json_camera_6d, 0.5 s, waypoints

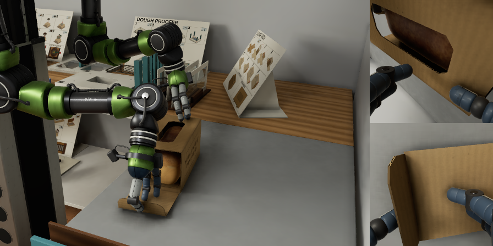R -93 186 886, 2 91 41, 25 -40 88, 54, tips 0 -34 130, 12 26 145, -12 47 147. L 5 -14 1073, 21 93 -30, 19 26 95, 48, tips 0 27 127, 12 -30 146, -12 -47 146. Base. Camera 548, 2 -92 -40
{"right": {"position": [-0.093, 0.186, 0.886], "rotation": [-0.969, -0.087, 0.232, 0.247, -0.400, 0.883], "gripper": 0.054, "thumb": [0.000, -0.034, 0.130], "index": [0.012, 0.026, 0.145], "middle": [-0.012, 0.047, 0.147]}, "left": {"position": [0.005, -0.014, 1.073], "rotation": [-0.960, 0.254, 0.122, 0.189, 0.261, 0.946], "gripper": 0.048, "thumb": [0.000, 0.027, 0.127], "index": [0.012, -0.030, 0.146], "middle": [-0.012, -0.047, 0.146]}, "base": [0.000, 0.000, 0.000]}

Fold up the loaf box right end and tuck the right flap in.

{"right": {"position": [-0.089, 0.184, 0.897], "rotation": [-0.964, -0.062, 0.259, 0.254, -0.511, 0.821], "gripper": 0.059, "thumb": [0.000, -0.033, 0.130], "index": [0.012, 0.039, 0.149], "middle": [-0.012, 0.047, 0.147]}, "left": {"position": [0.004, -0.010, 1.074], "rotation": [-0.961, 0.249, 0.117, 0.185, 0.271, 0.945], "gripper": 0.054, "thumb": [0.000, 0.033, 0.129], "index": [0.012, -0.030, 0.146], "middle": [-0.012, -0.048, 0.146]}, "base": [0.000, 0.000, 0.000]}
